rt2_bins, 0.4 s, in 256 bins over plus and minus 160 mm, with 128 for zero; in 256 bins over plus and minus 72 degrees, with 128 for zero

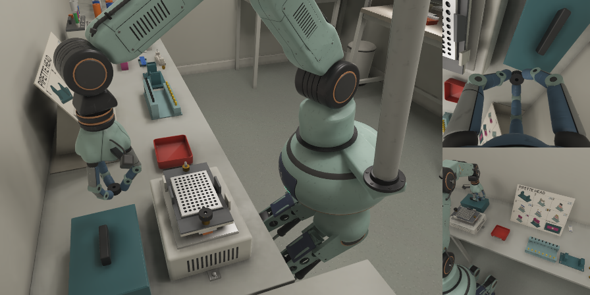R 485 206 140, 0 0 -100, 100 5 0, 20, tips 0 -18 146, 16 10 146, -15 9 146. Base. Camera 351 721 587, -13 -80 -59, -99 16 0

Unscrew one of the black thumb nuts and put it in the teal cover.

0 150 138 97 128 128 93 245 128 128 128 128 128 128 128 128 128 128 128 128
